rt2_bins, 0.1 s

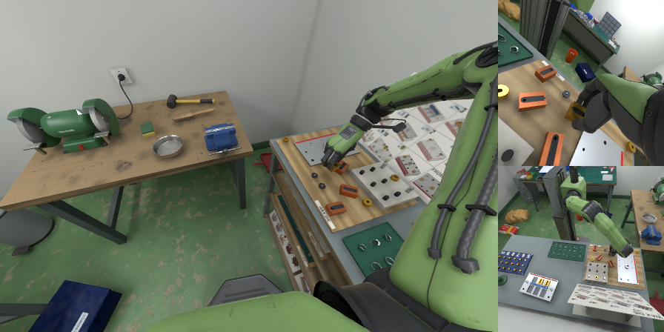R 463 -366 78, 0 0 -100, -34 94 0, 29, tips 15 24 124, 23 68 125, 6 68 125, -10 42 56. Base. Camera 126 -13 523, 63 -10 -77, -15 -99 0

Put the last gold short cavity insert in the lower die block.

0 128 128 136 128 128 128 217 128 128 128 128 128 128 128 128 128 128 128 128 128 128 128
